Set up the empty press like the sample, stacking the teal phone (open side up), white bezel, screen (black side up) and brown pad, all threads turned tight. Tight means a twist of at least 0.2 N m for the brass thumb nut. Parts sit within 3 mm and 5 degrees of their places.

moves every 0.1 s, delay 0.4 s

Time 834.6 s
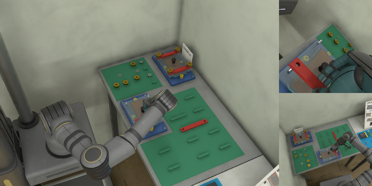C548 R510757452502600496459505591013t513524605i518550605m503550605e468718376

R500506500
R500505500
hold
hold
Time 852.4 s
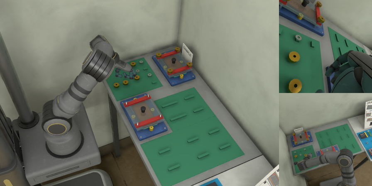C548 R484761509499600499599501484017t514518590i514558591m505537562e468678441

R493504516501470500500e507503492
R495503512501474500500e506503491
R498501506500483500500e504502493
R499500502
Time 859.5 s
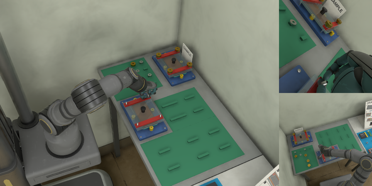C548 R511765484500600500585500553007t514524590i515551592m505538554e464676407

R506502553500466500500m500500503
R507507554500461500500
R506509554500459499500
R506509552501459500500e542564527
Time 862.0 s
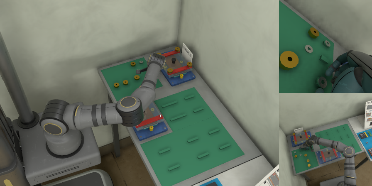C548 R513775527500600500492500600017t514519590i514560592m505537562e493719427

hold
R500498499
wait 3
R500500500t500503500i500497500
Rt500505500i500495500
hold
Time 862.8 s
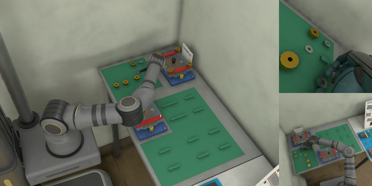C548 R513775527500600500492500600017t514519590i514560592m505537562e493719427

Ri501495500
Rt500502500i501495500
Rt500502500i501495500
Rt500502500i500495500
Rt500503500i500495500
Rt500499500i500499500
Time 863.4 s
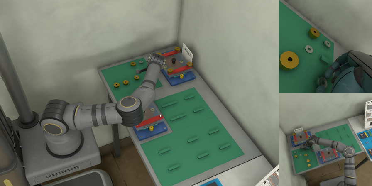C548 R513775527500600500493500600010t514523591i514555592m505537562e493719427

Rt500501499i500498498m500500499
R500499499t501503498i501496497m500500497
R498492496i501497498
R495485490t501504498i501496498m500500497
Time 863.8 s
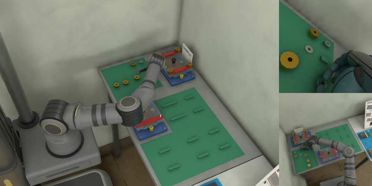C548 R513775527500600500493500600006t514525591i515550592m505537562e493719427

R489481476t500504498m500500497
R482481462500499500500
R476483451m500500497e489485450
R473485447e484488445
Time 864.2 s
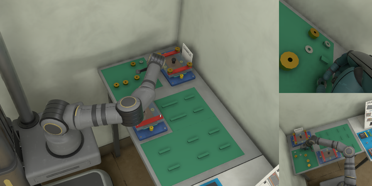C548 R513774526500600500492500600006t515525591i515550592m505537560e492719427

R472487445499499500500e479490444
R472487444m500501498
R473487444
R473487444500498501500
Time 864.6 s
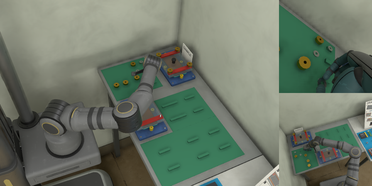C548 R507768515500600501492499600006t515525591i516550592m505537557e490713414

R473488446
R475490450e461508455
R480496461499499501500e468508467
R487502473e478509478
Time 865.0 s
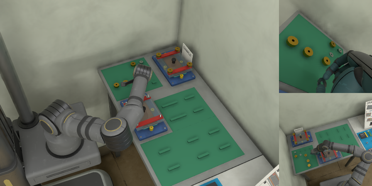C548 R497763495501600500491500600006t515525591i516550592m505538554e481709394

R493504486
hold
hold
R501500500
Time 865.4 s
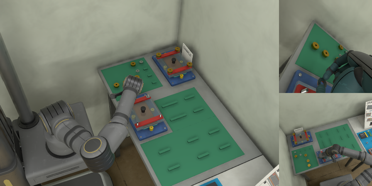C548 R489760478501600501490499599006t515525591i516550592m505538554e468711378

hold
hold
hold
R501500500
hold
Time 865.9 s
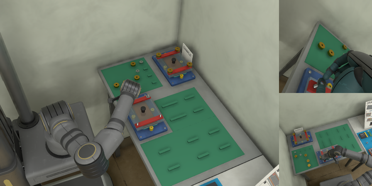C548 R487761474500600500489500599006t515525591i516550592m505538554e465712375

hold
R501501500
R500502501
R500503501
R500504501
R501505501
R501506500
R500506500
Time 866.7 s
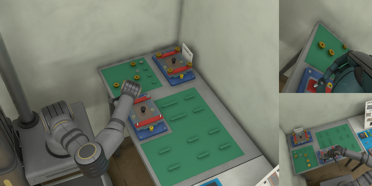C548 R487761474500600500489500599006t515525591i516550592m505538554e465712375

R500506500
R500506500
R501506500
R500505500
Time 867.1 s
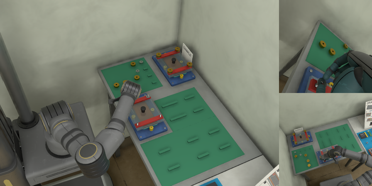C548 R487763474500600500489500599006t515525591i516550592m505538554e466712375

hold
hold
hold
Rt500502499i500498499
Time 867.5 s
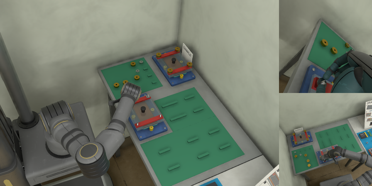C548 R487765474500600500489500599006t515525591i516550592m505538554e466713375

R501499500t501500500i500499500
Rt500499500i500501500
R501496501t500498500i500502500
R501488503t499497500i500503500
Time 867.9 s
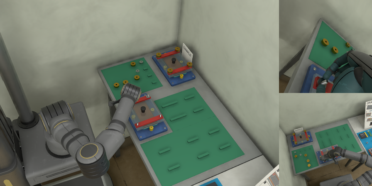C548 R487766474500600500489500599006t515525591i516550592m505538554e466713375

R502480507t499493500i499509500m500499503
R505480523500504500500t499495500m500500505
R509487540500509500500t499497500m500500505
R512496554500514500500m500500505e530470544
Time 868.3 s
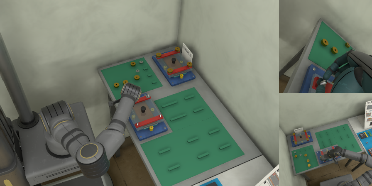C548 R487765474500600500489500599008t515524591i515551592m505538554e466713375

R513503559500518500500t500501500m500499504e527467552
R513506560501522499500e521463559
R513507560501524499500e513460565
R513507560501525499500
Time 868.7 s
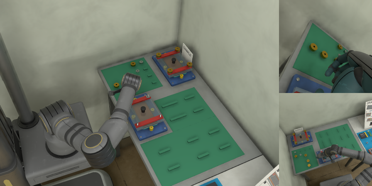C548 R489759484500600499496501600017t514518591i514559592m505537559e470707381

R514506560501525499500
R513505558501524499500
R513505554501523499500e500494563
R511504543501521499500e500501550
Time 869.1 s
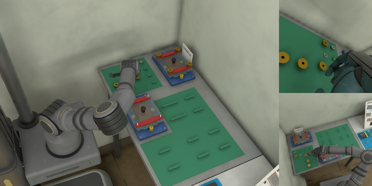C548 R493761505500600499522501598016t514519591i514559592m505536562e479695401

R508503531501518499500
R505501517501512499500
hold
hold
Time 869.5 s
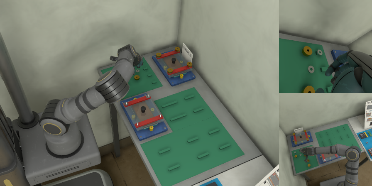C548 R498764526499600499549501587016t514519591i514559592m505536562e479687427

hold
hold
hold
hold
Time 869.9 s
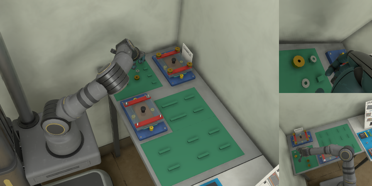C548 R499764532500600500560500580016t514519591i514559592m505536562e479688437

R500500499
hold
R500500499
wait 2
R500507502500497500500
R499515504500494500500
R499525507500492500500
R499529507500493500500
R500527506500495500500
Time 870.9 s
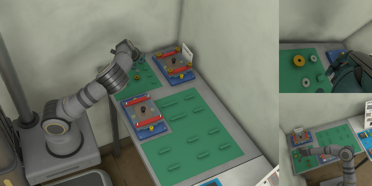C548 R499764532500600500560500580016t514519591i514559592m505536562e479688437

R500520503
R500511501
hold
hold
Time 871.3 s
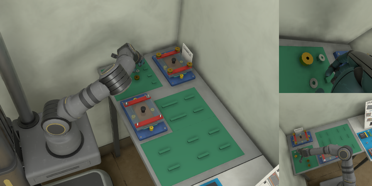C548 R499772534500600500554500584016t514519591i514559592m505536562e481692439

Rt500503500i500498501
Rt500505500i500496501
hold
Ri500495500
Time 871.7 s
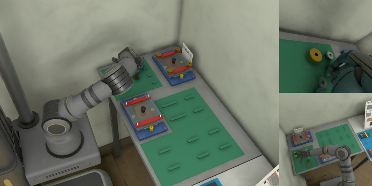C548 R499777535501600500552500585016t514519590i514559591m505536562e482694441

hold
Rt501502500i501495500
hold
Rt500502500i500496501
Rt500502500i500496501
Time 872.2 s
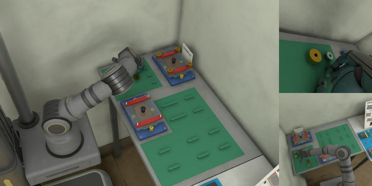C548 R499777535501600500552500585010t514523590i514557591m505536562e482694441

Rt500503500i500496501
Rt500503500i500495500
Rt500500499i500499499
Rt501502498i501497498m500500498
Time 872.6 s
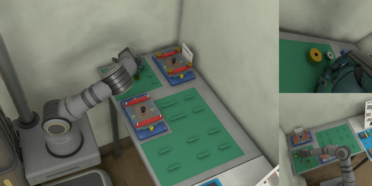C548 R499777535501600500552500585007t514525590i515553591m505536562e482694441

Rm500500497
R499499498t501503499i501496499
R499491498t500503499m500500497
R500479497m500500497e498493491
